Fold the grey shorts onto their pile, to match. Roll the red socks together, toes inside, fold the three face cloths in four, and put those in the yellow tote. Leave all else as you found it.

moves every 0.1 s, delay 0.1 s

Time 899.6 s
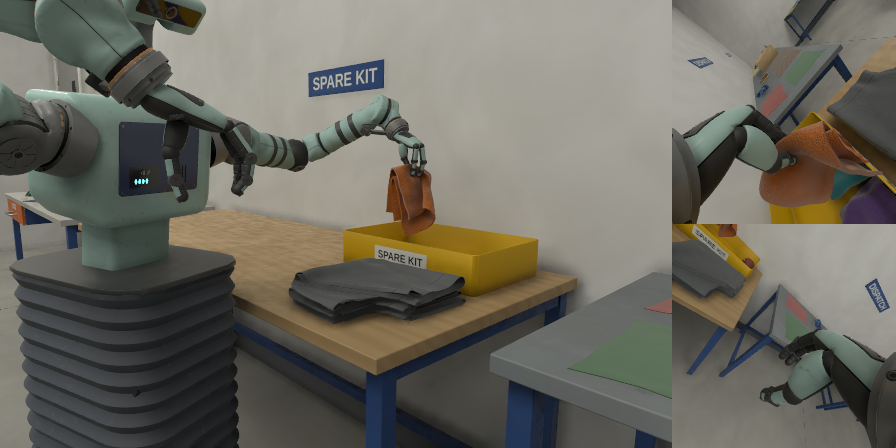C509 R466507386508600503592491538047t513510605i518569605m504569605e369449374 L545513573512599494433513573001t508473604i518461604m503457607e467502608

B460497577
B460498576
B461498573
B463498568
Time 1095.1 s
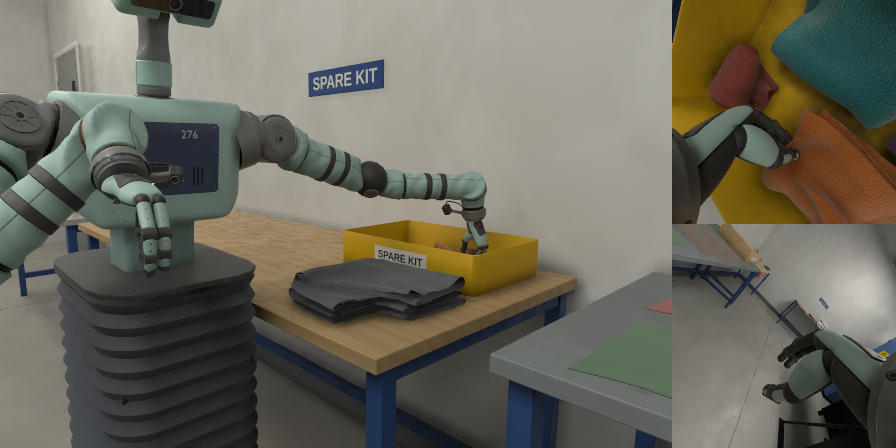C509 R450527378517595474552469420037t513514604i517564605m503564605e378540382 L591573587473579555437442552003t514470605i518455605m504454604e520516561

L503499494
L502499495500500499500
L501499497
hold
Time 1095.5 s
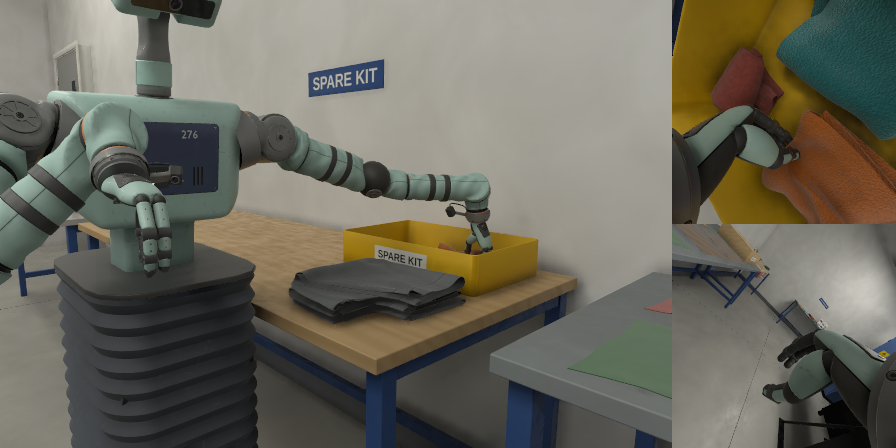C509 R450527377517595474552469420037t513514604i517564605m503564605e378540382 L593574585474579556437443552003t514470605i518455605m504454604e521516558

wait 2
Lt502470485i498517491m500508496
Lt500485494i499505497m500499499
L498497500500500499500t499504499i499490500m500489501
L498497500499501499500t498511500i499486501m500487501
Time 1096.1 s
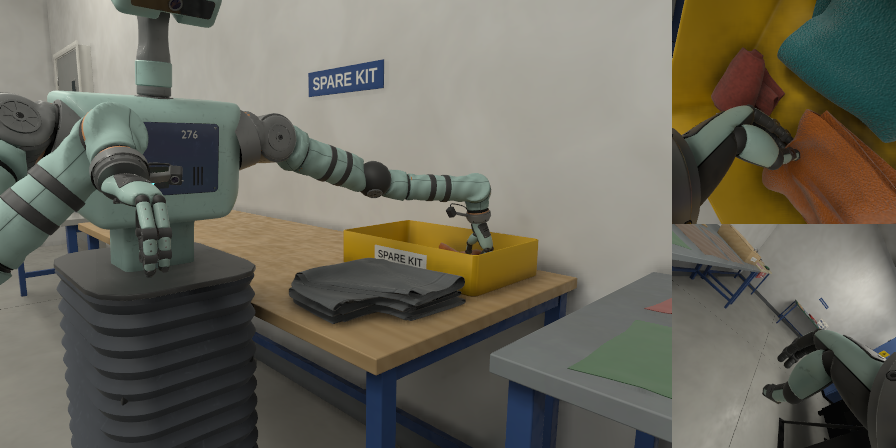C509 R450527378517595474552469420037t513514604i517564605m503564605e378540382 L593574584474579556436443552006t514470605i518453605m503451604e521516558

L498497500499501499500t499513500i500486500m500488501
L498497500499500499500t499511500m500493500
Lt500504500i500497500m500498500
L498497500499500499500m500501500
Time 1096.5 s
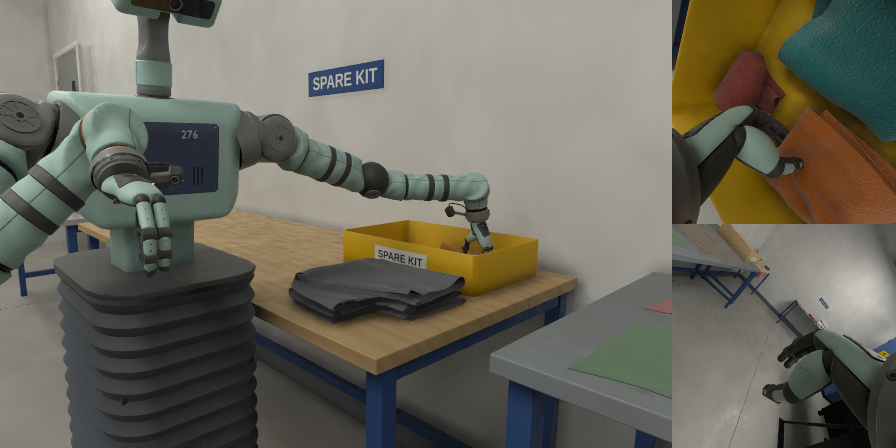C509 R450527378517595474552469420037t513514604i517564605m503564605e378540382 L593573584476580555436444553032t513483604i518438605m503438605e520517559

Lt500499500i500502500
L498497500499500499500i500501500
hold
L498498501499501499500
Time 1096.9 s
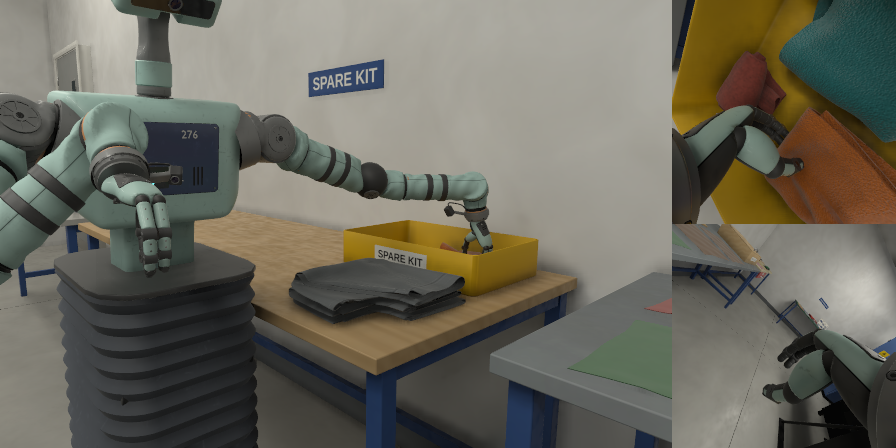C509 R450527378517595474552469420037t513514604i517564605m503564605e378540382 L593573584477581554435446554030t513482604i518439605m503439605e519517560

hold
hold
hold
L499496499499500499500
L499494498498500498500
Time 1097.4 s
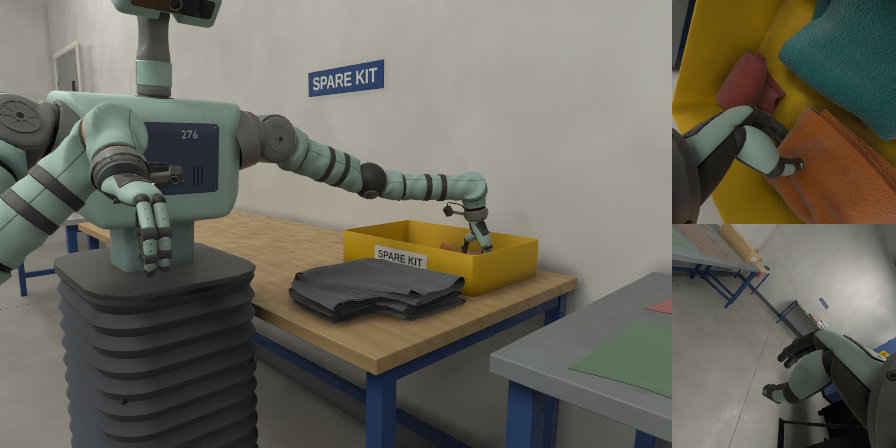C509 R450527378517595474552469420037t513514604i517564605m503564605e378540382 L593573584478582553436447555030t513482604i518439605m503439605e519517561

L499492498496501496500
L499491499495502495500
L498489499495502496500
L498488499495501496500
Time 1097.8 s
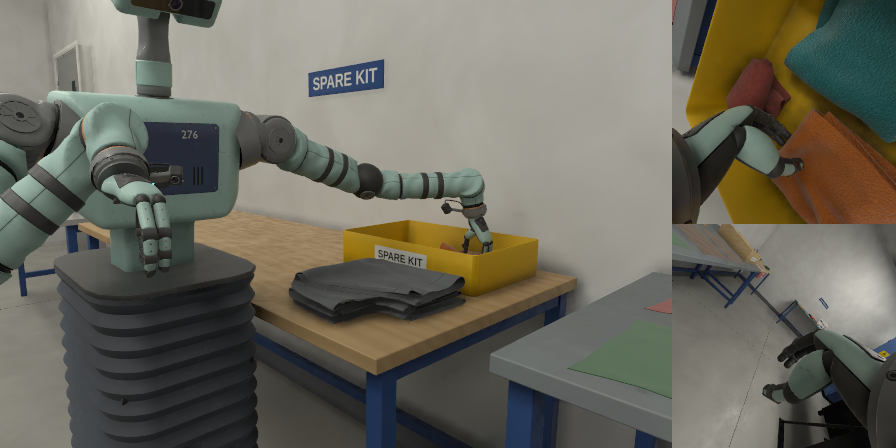C509 R450527377517595474552469420037t513514604i517564605m503564605e378540382 L594571584483585549434453558030t513482604i518439605m503440605e516518564

L497487500495501496500
L496485502495501497500
L496483502496501497500
L496482502496501497500
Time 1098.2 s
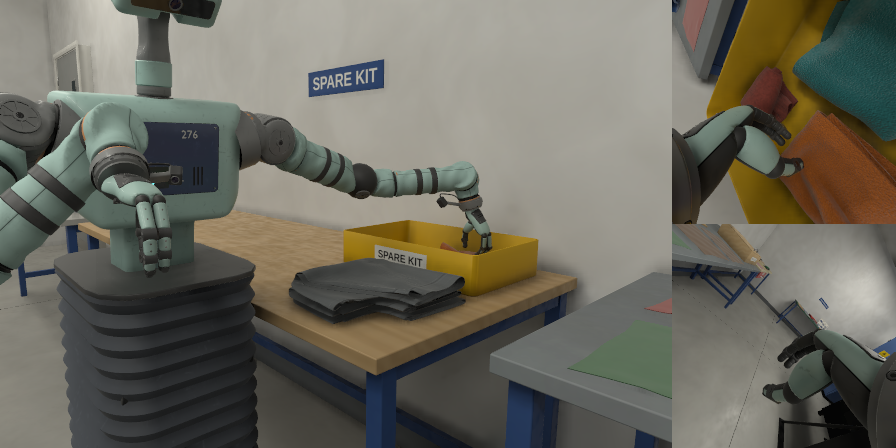C509 R450527378517595474552469420037t513514604i517564605m503564605e378540382 L593566584488590543433461563030t513482604i518439605m503440605e513518568

L495482503495501497500
L495483504495501497500
L494485505496501497500
L492486506496501497500
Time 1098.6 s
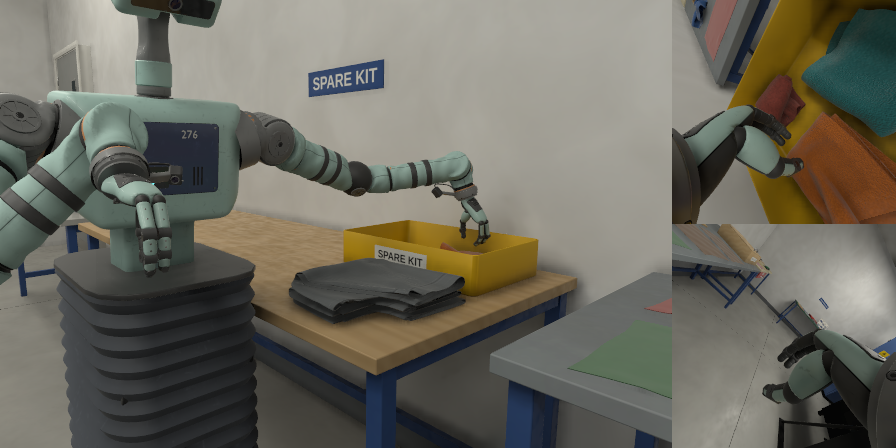C509 R450527378517595474552469420037t513514604i517564605m503564605e378540382 L592559585493593537432469566030t513482604i518439605m503440605e510517572

L490486508496501497500
L488487510496501497500
L486488513496501497500
L484488514496501497500
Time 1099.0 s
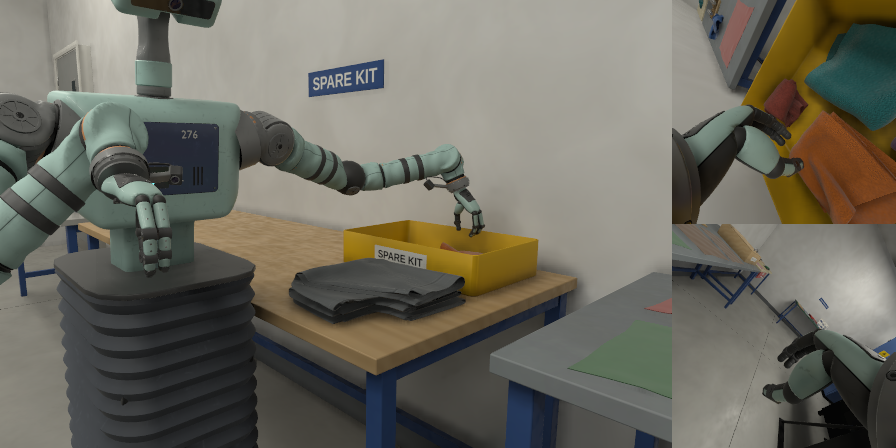C509 R450527378517595474552469420037t513514604i517564605m503564605e378540382 L588554588499595531432476569030t513482604i518439605m503440605e505517576

L483488515496501497500
L482489516496501498500
L484491514497501498500
L488494511498501498500
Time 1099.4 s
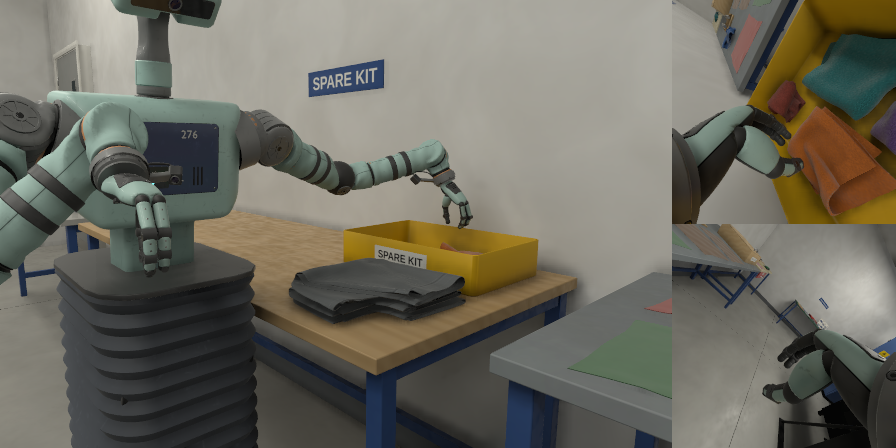C509 R450527378517595474552469420037t513514604i517564605m503564605e378540382 L582549594503597525432484571030t513482604i518439605m503440605e499517581

L493496506
hold
hold
hold
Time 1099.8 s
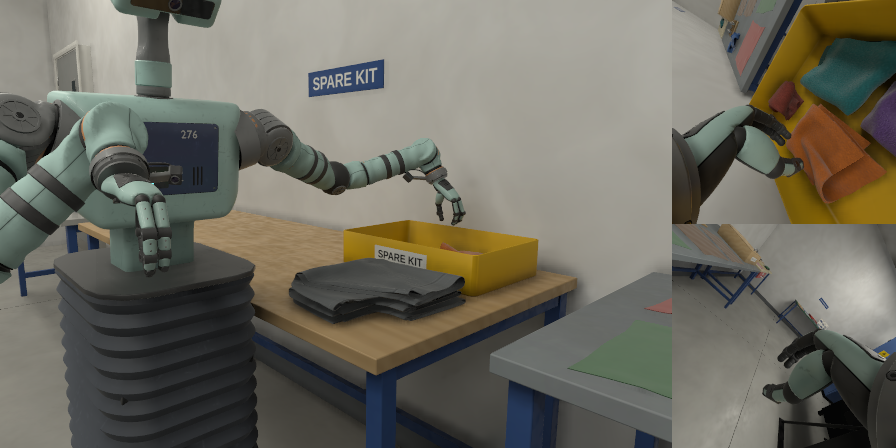C509 R450527378517595474552469420037t513514604i517564605m503564605e378540382 L579548597505597523432486572030t513482604i518439605m503440605e496517583

hold
L496503502498500499500t500503500i500497500m500497500
L494508504497500498500t500509500i500491500m500491500
L491514505496501497500t500511500i500489500m500489500
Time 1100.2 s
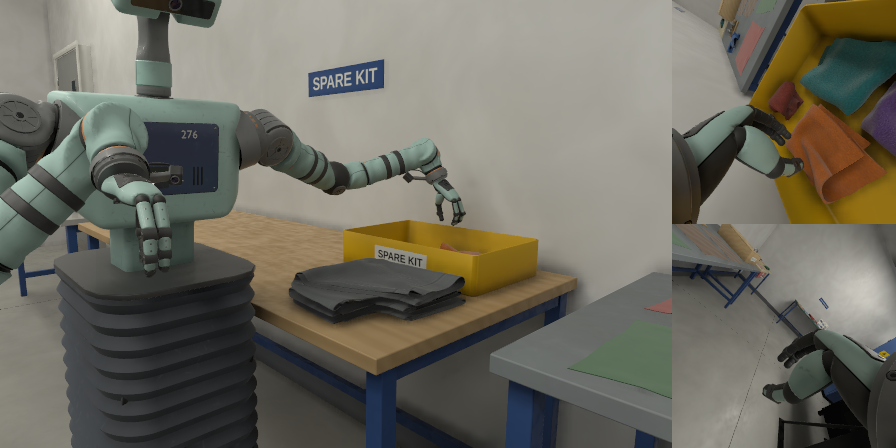C509 R450527377517595474552469420037t513514604i517564605m503564605e378540382 L578549597506597522432487573031t513482604i518439605m503439605e496518583

L490518506495501497500
L490518507495501496500
L491518506495501496500
L493517504495502496500
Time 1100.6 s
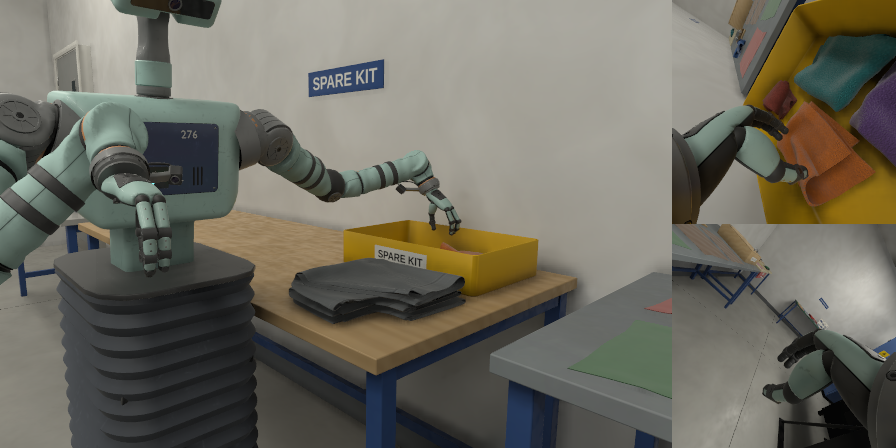C509 R450527378517595474552469420037t513514604i517564605m503564605e378540382 L576556599510598516433494574051t513492604i518429605m503429605e492523582

L495516502495501496500
L497515501495501497500
L498515500496501498500
L498514500497500498500
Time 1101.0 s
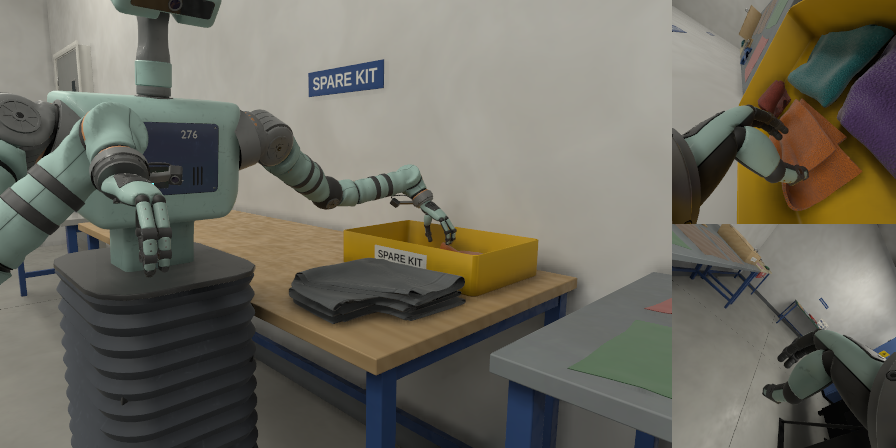C509 R450527378517595474552469420037t513514604i517564605m503564605e378540382 L574565600516598507435505575053t513493604i518428605m503428605e491527580

L498513500497500499500
L499511500498501499500
L499509500
L499507500
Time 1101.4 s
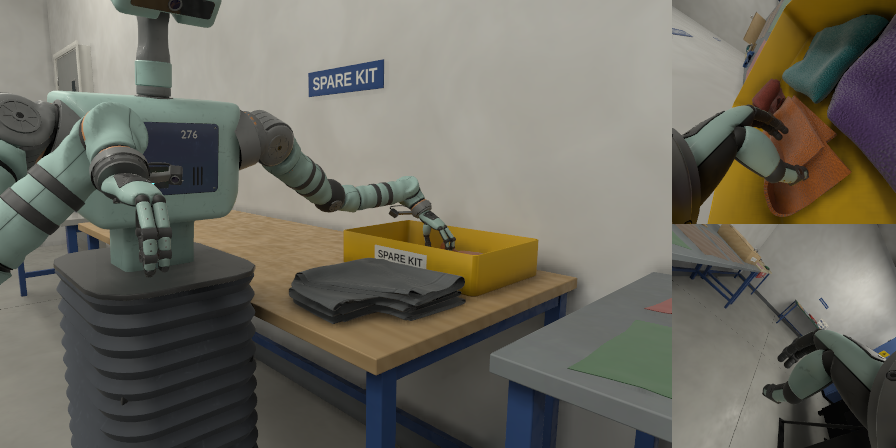C509 R450527378517595474552469420037t513514604i517564605m503564605e378540382 L573571600518598503435509576053t513493604i518428605m503428605e493529578

L498505500
L498503500
L498501500
hold
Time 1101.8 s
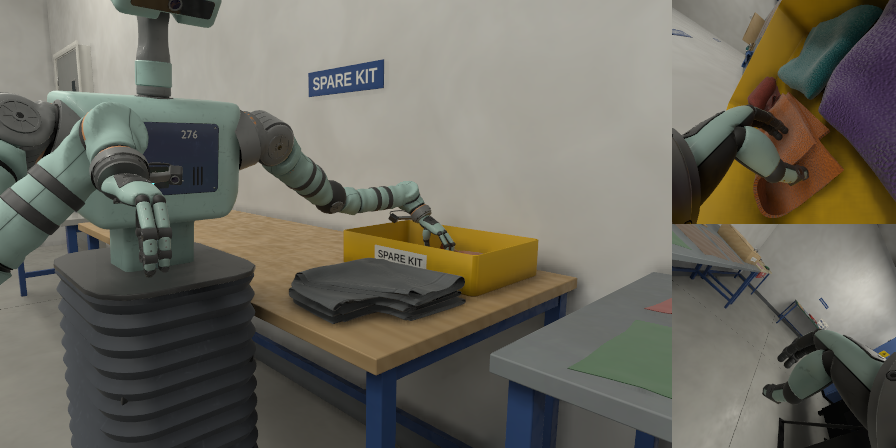C509 R450527378517595474552469420037t513514604i517564605m503564605e378540382 L573574600518598503436510576053t513493604i518428605m503428605e493530577

L499499501
hold
L499498500
hold
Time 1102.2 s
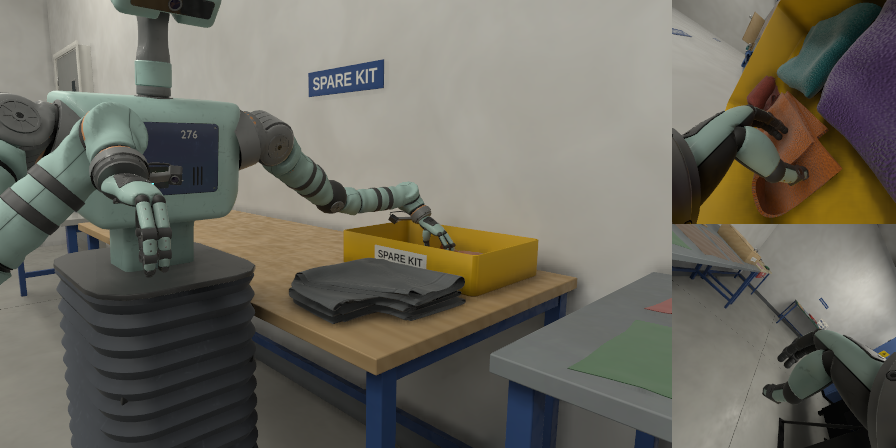C509 R450527378517595474552469420037t513514604i517564605m503564605e378540382 L573575600518598503435510576053t513493604i518428605m503428605e494529577

L498498501
L497498502i500501500
L496499503
L495499503i501501500
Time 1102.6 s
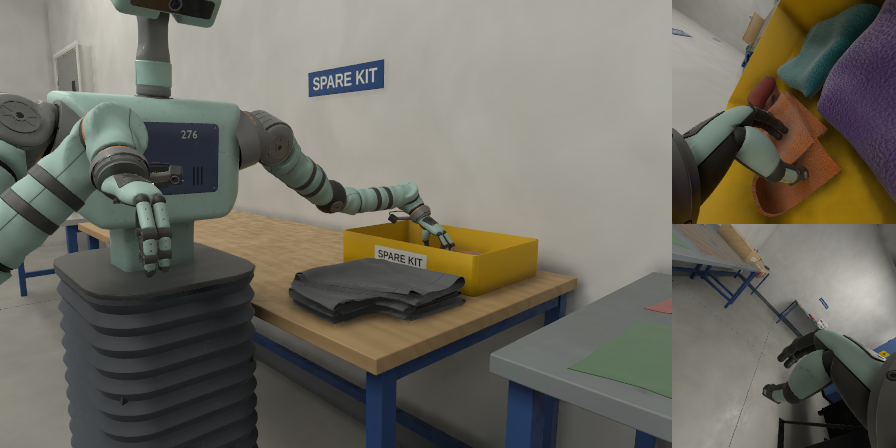C509 R450527378517595474552469420037t513514604i517564605m503564605e378540382 L573575601518598503435510576053t513493604i518428605m503428605e493529577

L494498504
L494498504
L495499504i500501500
L495499504
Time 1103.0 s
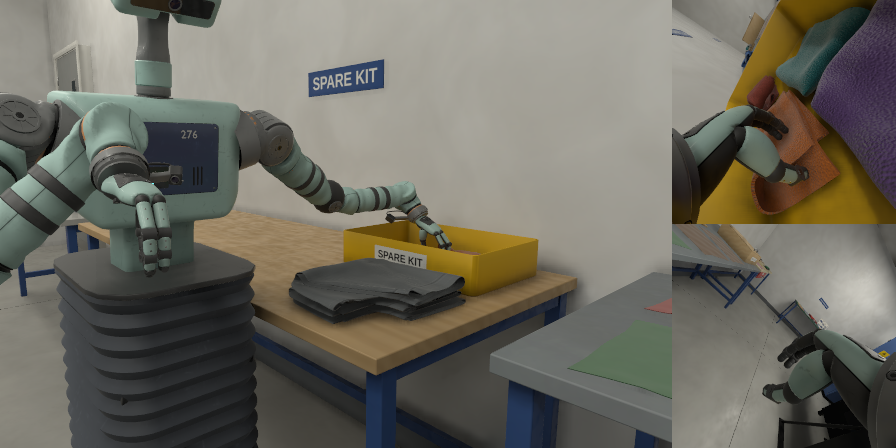C509 R450527378517595474552469420037t513514604i517564605m503564605e378540382 L571575602518598503436510576053t513493604i518428605m503428605e492529578

L495499504
L495499503
L496498503
L496498502
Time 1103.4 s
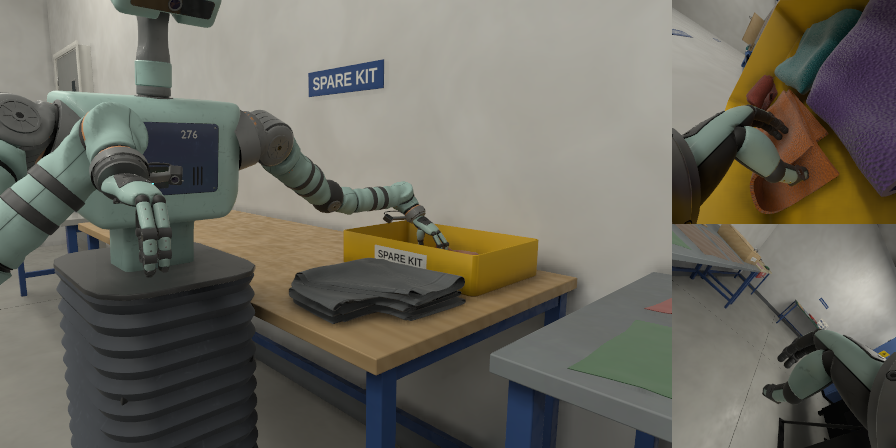C509 R450527378517595474552469420037t513514604i517564605m503564605e378540382 L570575604518598503436510576053t513493604i518428605m503428605e492529579

hold
hold
L499499500i499501500
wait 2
L500498499
L501498498
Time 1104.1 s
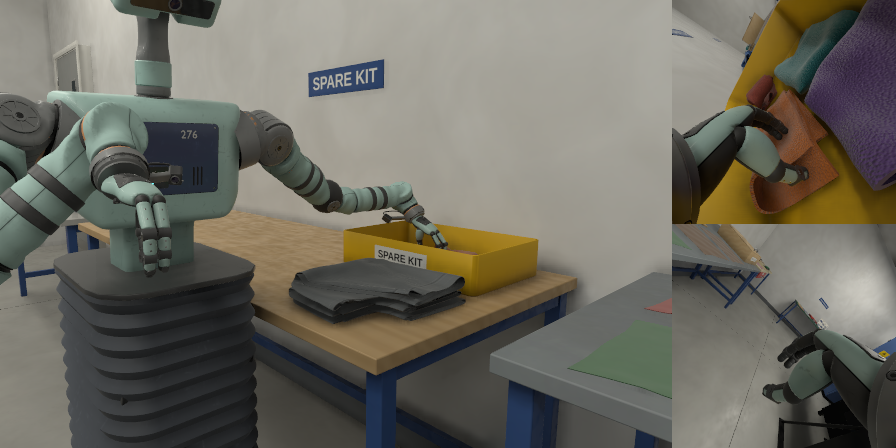C509 R450527377517595474552469420037t513514604i517564605m503564605e378540382 L569575604518598503436510576053t513493604i517428605m503428605e491529579

L503498497
L504499496i501499500
L503499495
L503498495
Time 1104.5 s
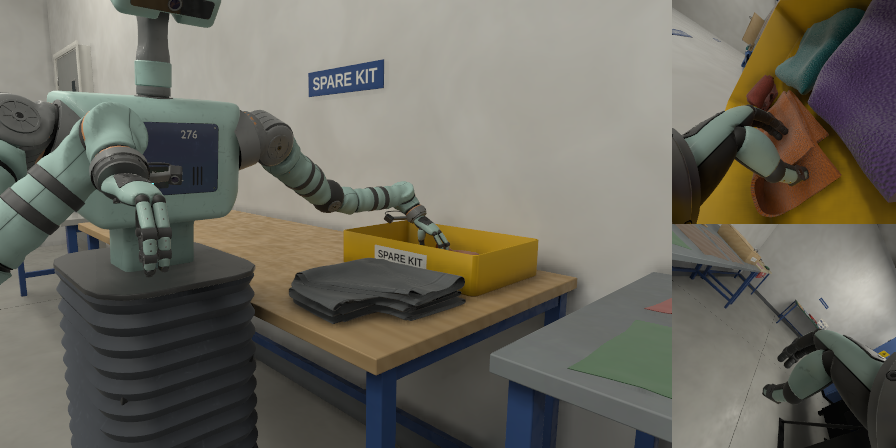C509 R450527378517595474552469420037t513514604i517564605m503564605e378540382 L571575603518598503436510576052t513493604i517429605m503428605e492529578

L504498495
L504499495
L504499495i500499501
L504498495
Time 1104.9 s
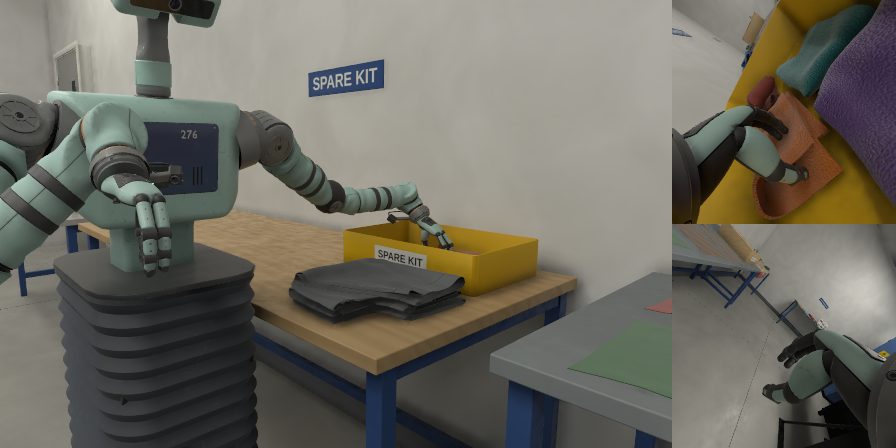C509 R450527378517595474552469420037t513514604i517564605m503564605e378540382 L573575601518598503435510576053t513493604i518429605m503428605e493529578

L503498495
L503498496i500499500
L503499496
L502499497i500499499
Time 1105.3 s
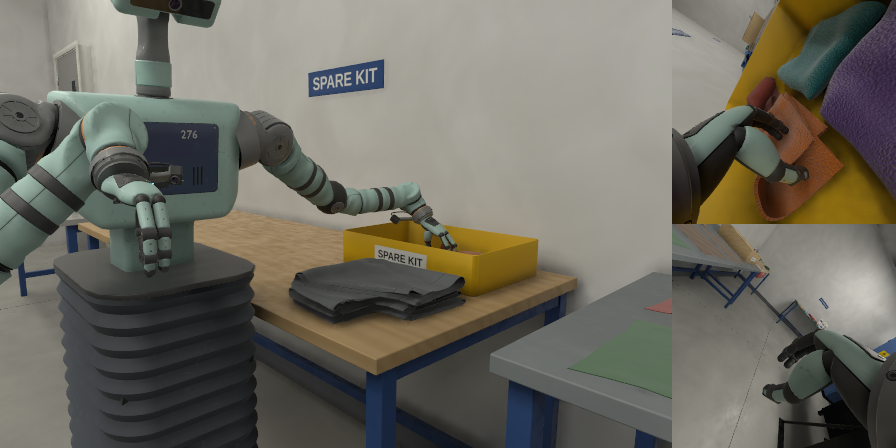C509 R450527378517595474552469420037t513514604i517564605m503564605e378540382 L575575599518598503436510576053t513493604i518428606m503428605e494530577

hold
hold
L499498500
hold
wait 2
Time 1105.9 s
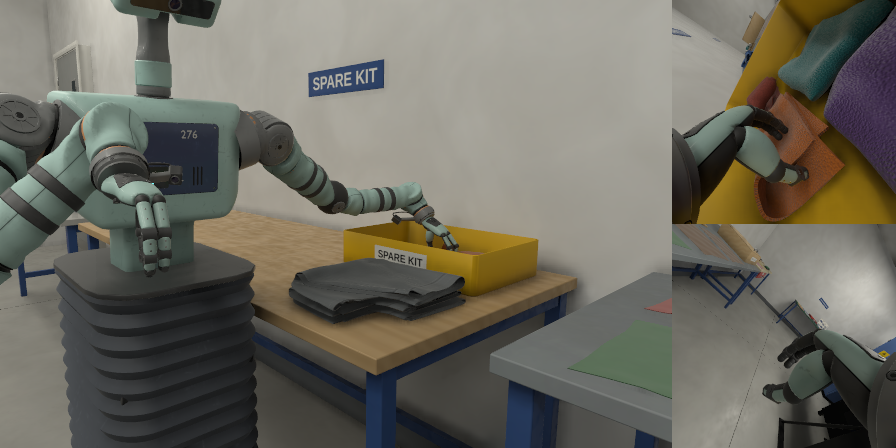C509 R450527378517595474552469420037t513514604i517564605m503564605e378540382 L575575598518598503436510576053t513493604i518428605m503428605e495530576

hold
L499499499
hold
Lm500499500
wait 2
L499497501499500499500
L498494501499500498500i499500500
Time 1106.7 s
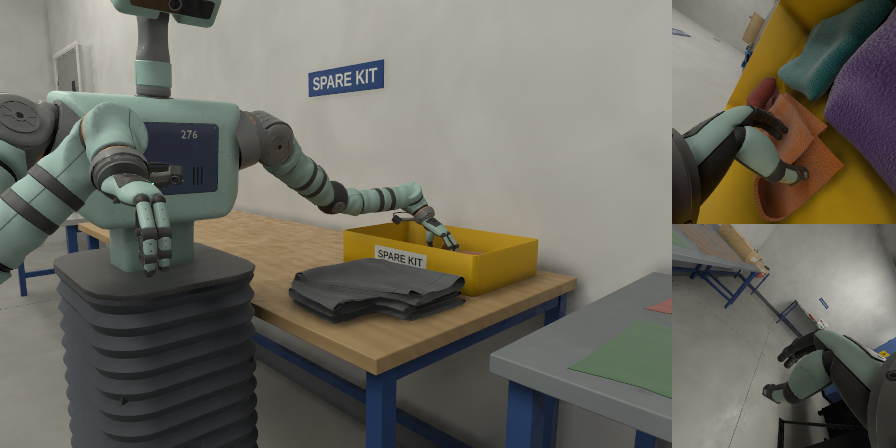C509 R450527378517595474552469420037t513514604i517564605m503564605e378540382 L576575598518598503435510576053t513493604i518428605m503428605e495530576

L498492501499500496500
L498491502498501495500i500501500
L497492502498501496500
L498493501m500501500
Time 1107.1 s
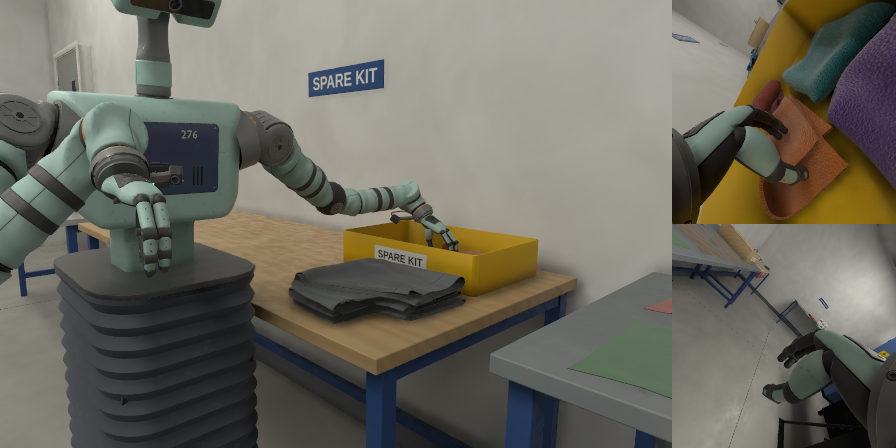C509 R450527378517595474552469420037t513514604i517564605m503564605e378540382 L575573599523597501437515576053t513493604i517428605m503427605e493530577

L498495500500500499500
L499497500500500499500
hold
L499498500
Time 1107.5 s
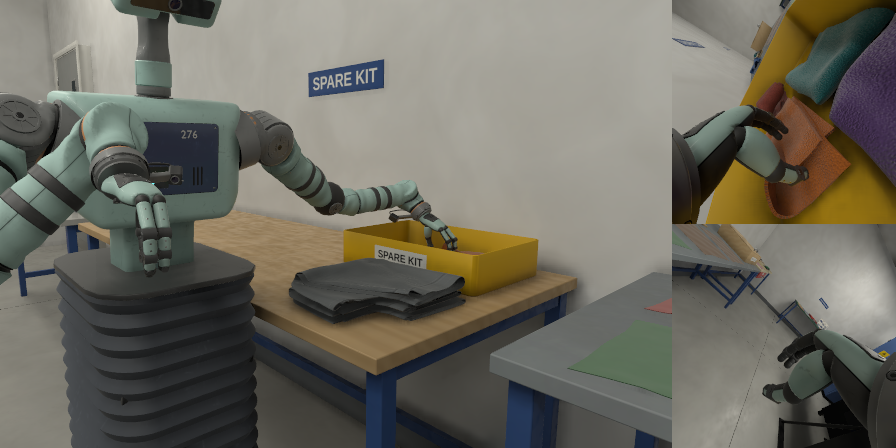C509 R450527378517595474552469420037t513514604i517564605m503564605e378540382 L575572599525597500437517576053t513493604i518428605m503428605e492531577

Lt500497500i500503500m500503500
L497497502500500499500t500491500i500509500m500508500
L496496505499500497500t500495500i500506500m500506500
L495495508499501496500t501490500i500506500m500503500
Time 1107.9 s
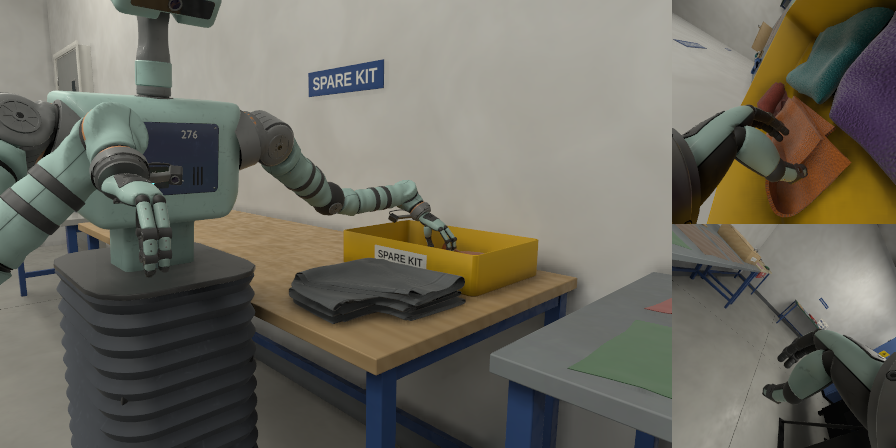C509 R450527378517595474552469420037t513514604i517564605m503564605e378540382 L575571599526597500437517576047t513491604i518431605m503431605e492531577

L495495509499501495500t500499500i500502500m500502500
L496495509499501494500t500496500i500505500m500505500
L497497508499501494500t500497500m500505500
L499497507499501495500t500496500m500504500
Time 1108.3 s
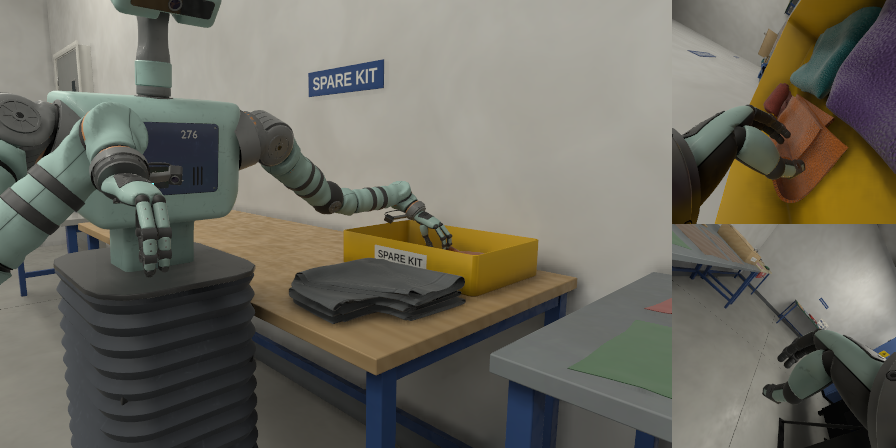C509 R450527378517595474552469420037t513514604i517564605m503564605e378540382 L574570603534594497440524576034t513484604i518438605m504437605e492530578

L501498506499501495500t501489498i500507499m500504499
L502499505499501495500t500499500i500501500m500501500
L503500505500501495500t500494499i500504499m500503499
L505502504501501496500t499504501i500497501m500499500
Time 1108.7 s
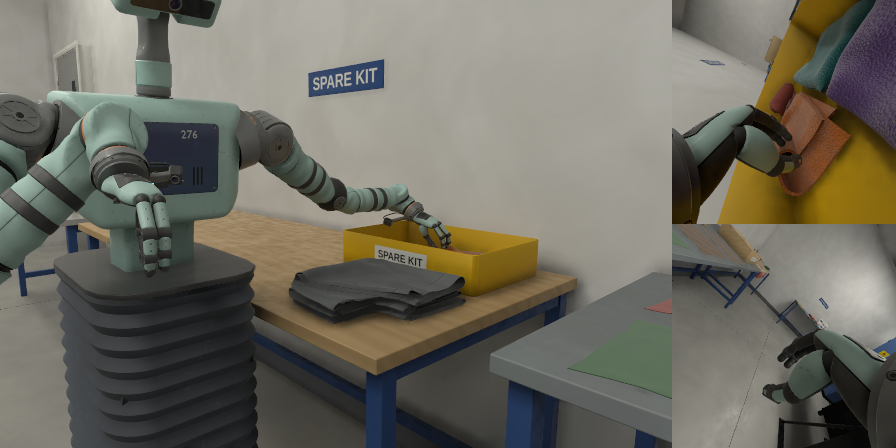C509 R450527378517595474552469420037t513514604i517564605m503564605e378540382 L575570606541591495444530577024t513478604i518443605m504441605e494528578

L506503503501501496500
L505502502501500497500
L503501501501500498500
L501500500
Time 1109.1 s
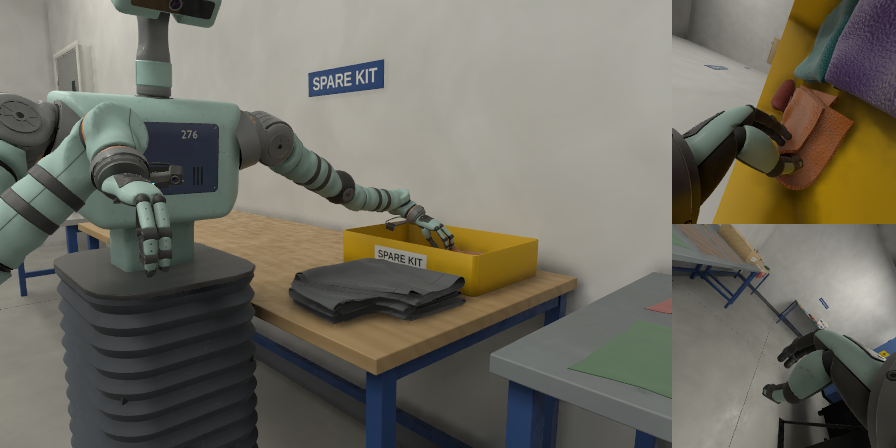C509 R450527378517595474552469420037t513514604i517564605m503564605e378540382 L578572607546589496446532578028t513481605i518440606m504440605e499523578

L499499500500500499500
hold
hold
L500498499
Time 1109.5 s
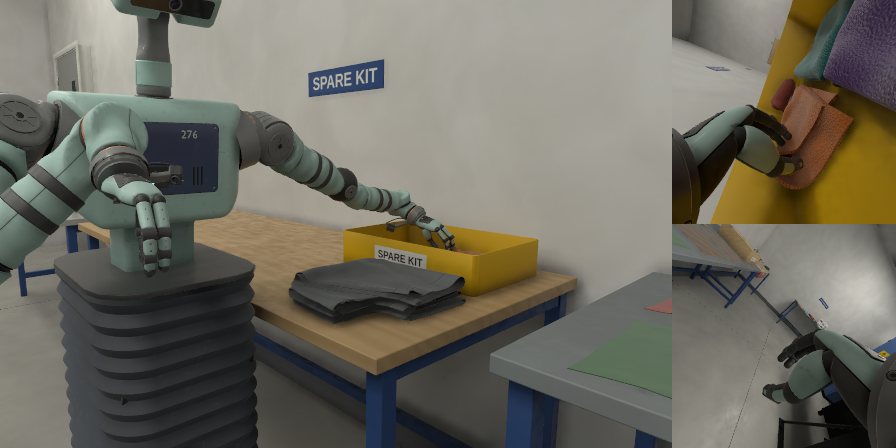C509 R450527378517595474552469420037t513514604i517564605m503564605e378540382 L578572607547588496447532578028t513481605i518440606m504440605e501521577

L501498497
L502498496
L503498496
L503498496
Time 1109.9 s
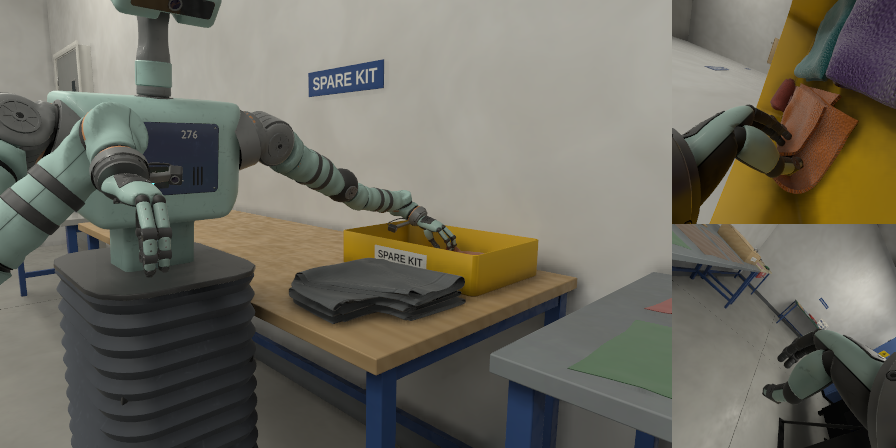C509 R450527378517595474552469420037t513514604i517564605m503564605e378540382 L580572606547588496447532578028t513481605i518440606m504440605e501522577

L503498495
L503498495
L503498495
L503498494
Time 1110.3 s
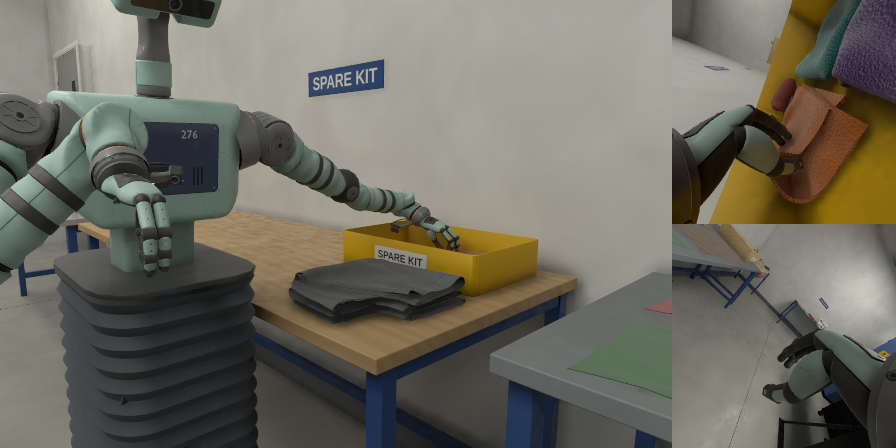C509 R450527378517595474552469420037t513514604i517564605m503564605e378540382 L582572604547588496447532578028t513481605i518440606m504440605e502522576

L502498494
L501498496
L501498497
hold
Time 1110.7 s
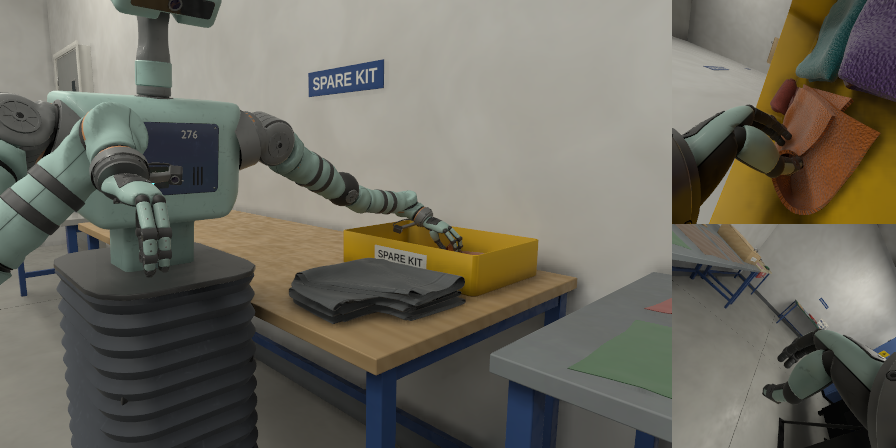C509 R450527378517595474552469420037t513514604i517564605m503564605e378540382 L583572602547588496446532578028t513481605i518440606m504440605e502524575

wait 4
L498498500t500494500i500506500m500504501
L497499501
L497499502t500494500i500507500m500505500
L497498502t500495500i500507500m500506500
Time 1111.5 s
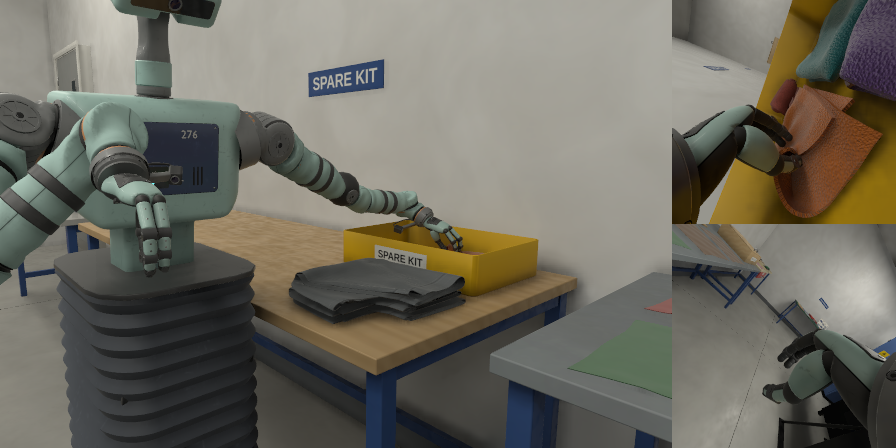C509 R450527378517595474552469420037t513514604i517564605m503564605e378540382 L583572602547588496447532578021t513477605i518444606m504443606e502524575

L497498501t500495500i500507500m500506500
L497499501t500495500i500507500m500506500
L497499502499500499500t500495500i500507500m500506500
L497499502t500495500i500508499m500506500
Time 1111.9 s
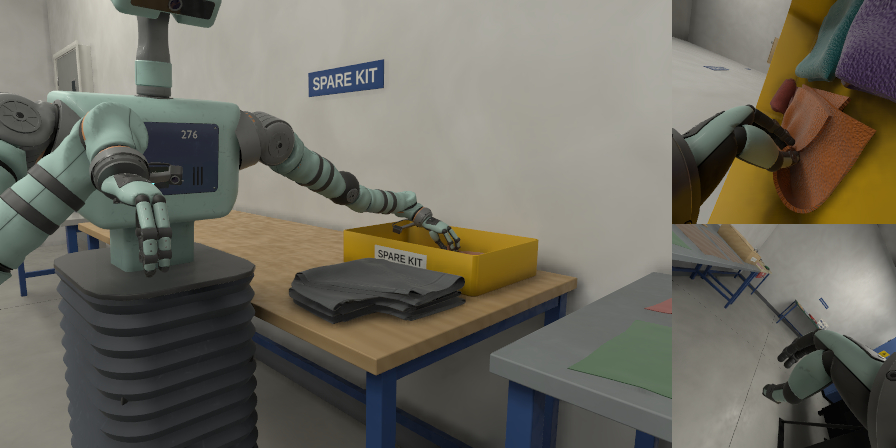C509 R450527378517595474552469420037t513514604i517564605m503564605e378540382 L583573603547588496447532578009t513472605i518452606m504449606e502523575

L498498502t500494500i500508498m500506500
L497498501t500493499i500508497m500506499e509487501
Re500500500 L497498501t501491499i500504499m500507499e504493500
L496499500t502494499i499504499m500503499e499503502
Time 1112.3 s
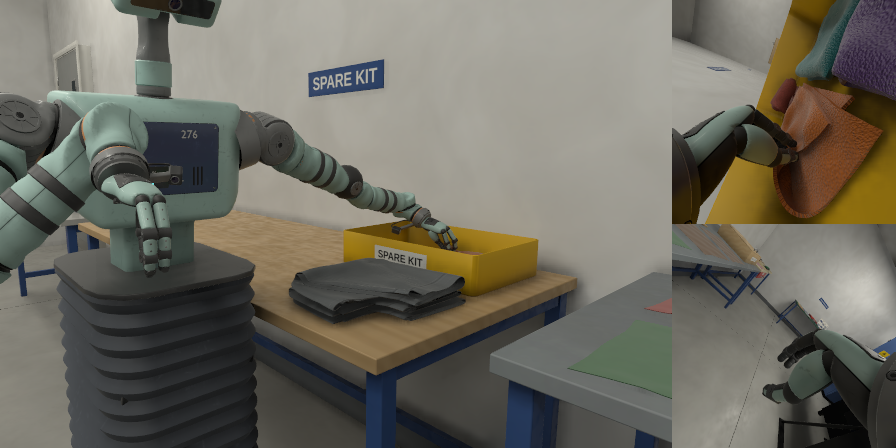C509 R450527378517595474552469420037t513514604i517564605m503564605e378539382 L582573604548588495447533578002t511470606i518456606m504455606e505518575

Lt502488496i499507497m500503498e499505501
Lt503483494i498512495m500505497
Lt503480493i498514494m501507497
Lm501507497
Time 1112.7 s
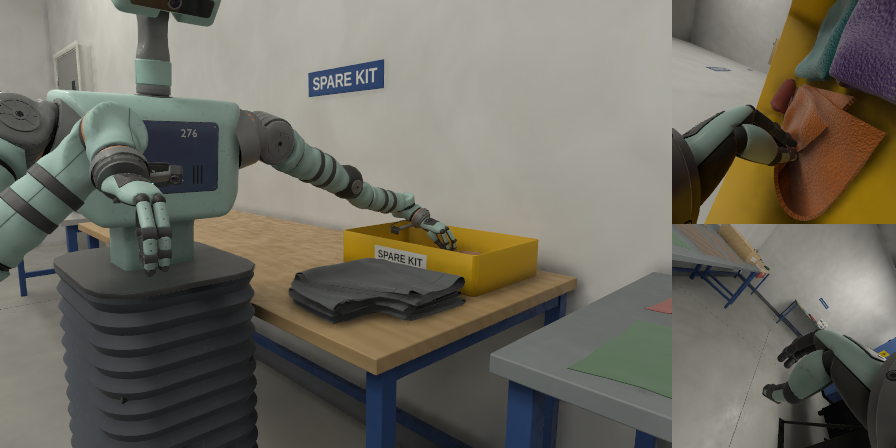C509 R450527378517595474552469420037t513514604i517564605m503564605e378539382 L581573604548588495447533578000t511469606i518457606m503457606e504519575

hold
hold
L498497501e499501501
L497497502501500501500e497504501
L496497502501500502500e493509500
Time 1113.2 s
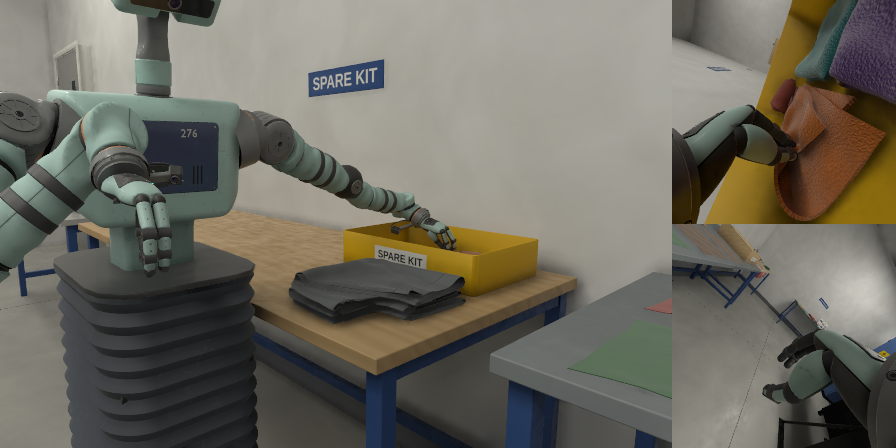C509 R450527378517595474552469420037t513514604i517564605m503564605e378539382 L581573604548588495447533578000t511469606i517457606m504457606e504519576

L495495501501499502500e489514501
L494496501501499502500e489513501
L493496502501499502500
L493497502501499502500
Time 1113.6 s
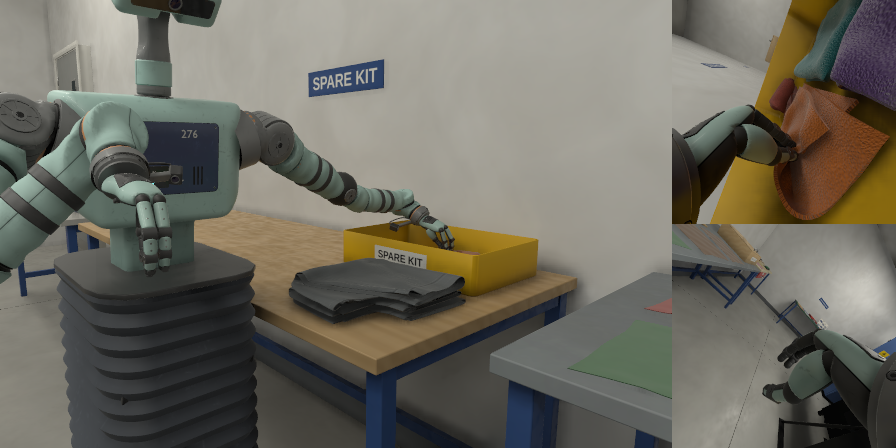C509 R450527378517595474552469420037t513514604i517564605m503564605e378540382 L580572605544590497445530578000t511469606i517457606m504457606e500524576

L494497501501500502500
L494498502500500502500
L493498502500499502500
L493498502
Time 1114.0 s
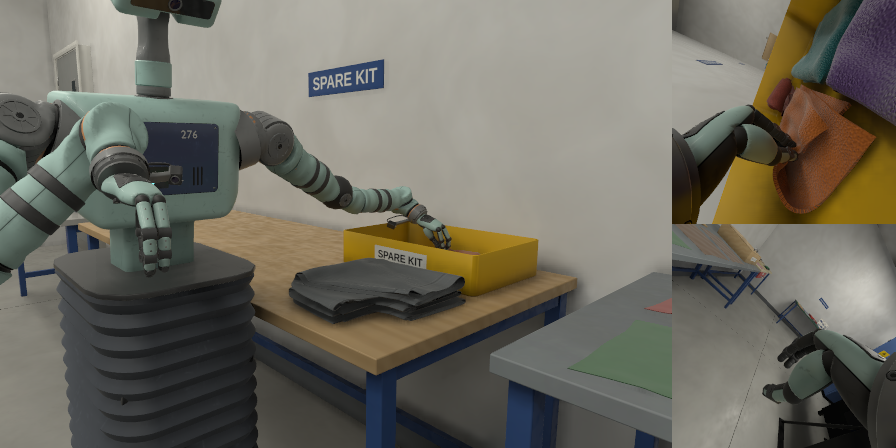C509 R450527378517595474552469420037t513514604i517564605m503564605e378540382 L577572606541591498443527578000t511469606i517457606m504458606e498526577

L494498502500500502500
L495497502
L496497502501500501500
L497498501
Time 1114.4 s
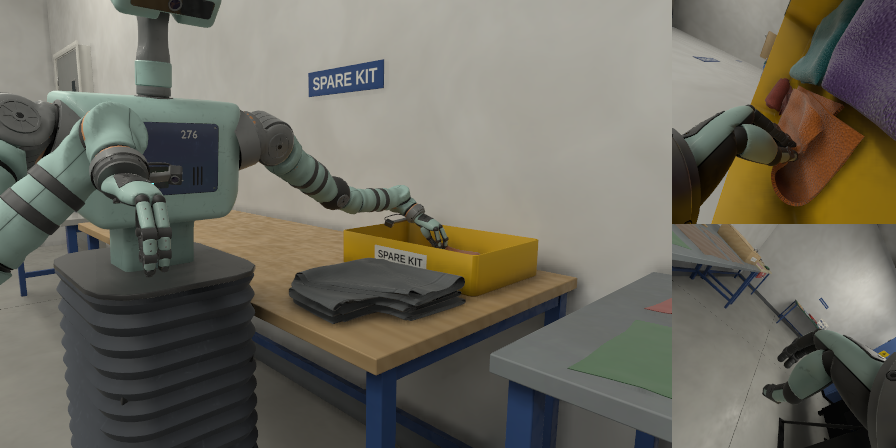C509 R450527378517595474552469420037t513514604i517564605m503564605e378540382 L575572607539592499442525578000t511469606i517457606m504458606e496527578

hold
hold
L499498499501501500500
L499498499502502500500
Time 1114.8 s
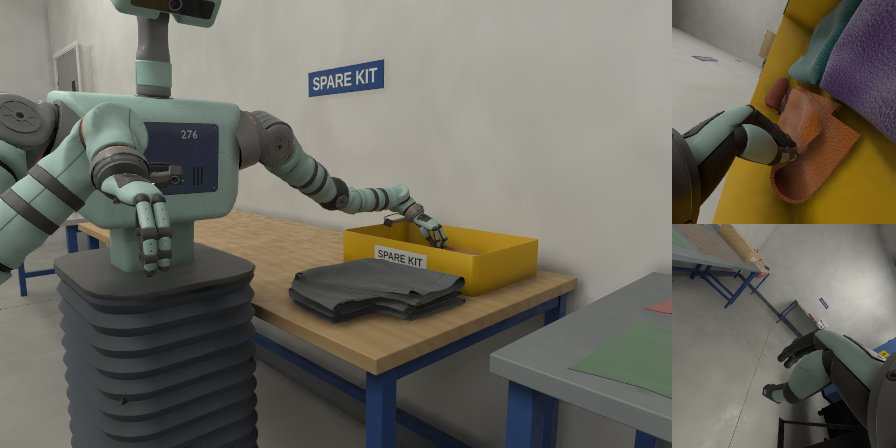C509 R450527378517595474552469420037t513514604i517564605m503564605e378540382 L575572607538592500442524578000t511469606i517457606m504458606e495527578

L499497499503504501500
L498497499504506501500
L498498499505507501500
L499498499505506501500
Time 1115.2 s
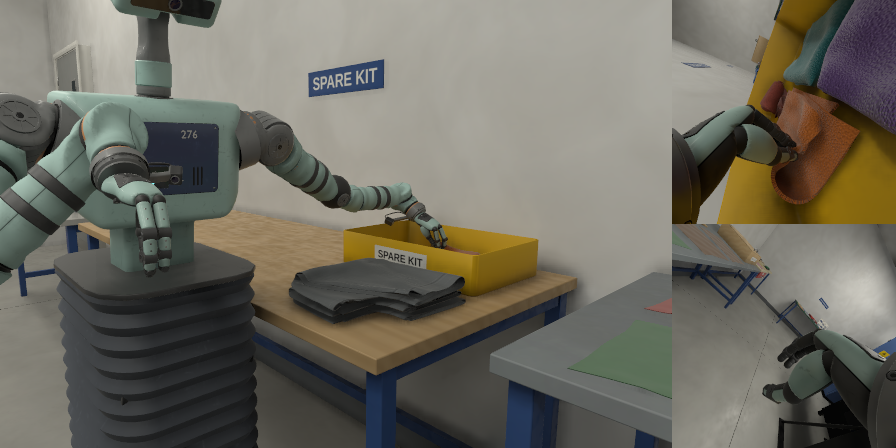C509 R450527378517595474552469420037t513514604i517564605m503564605e378540382 L575572607537593502448519583000t511469606i517457606m504458606e496526578

L499497499505506502500
L498497499506506502500
L498498498505506501500
L498498499505507501500
